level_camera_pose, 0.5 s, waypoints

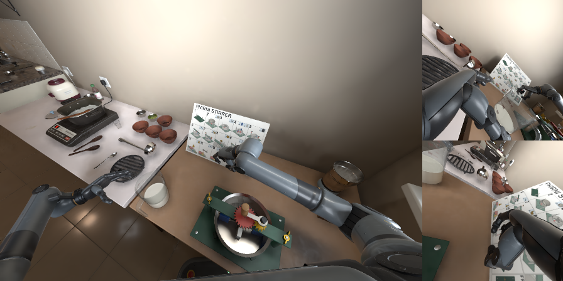R 62 595 405, -1 100 0, -70 -1 72, 15, tips 17 25 107, 26 69 109, 6 44 75, -13 40 67. L -394 575 282, 99 11 -12, -12 1 -99, 96, tips 17 21 117, 30 -113 120, 6 -115 120, -19 -115 116. Base. Head -4 46. Camera 691, 0 72 70, 100 0 0
R516649351499600500430499572015t500500500i500500500m500500500r500500500 L402644321599511488488501401096t500500500i500500500m500500500r500500500 B500500500 E500500

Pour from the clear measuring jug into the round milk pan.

L417647326595507470469501405096i500497498r500501501
